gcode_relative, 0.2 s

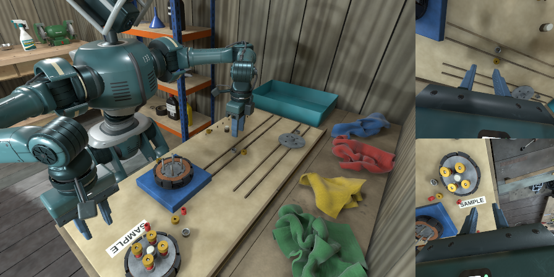R 462 -354 163, -1 -1 -100, 0 -100 1, 34. L 462 159 144, -1 0 -100, -13 99 1, 37. Base. Camera 822 -421 567, -54 63 -56, 76 65 -1

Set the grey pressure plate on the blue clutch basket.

T2 G91 G1 X23.4 Y49.1 Z-13.6 A-0.2 B-0.4 C2.4 S37.0
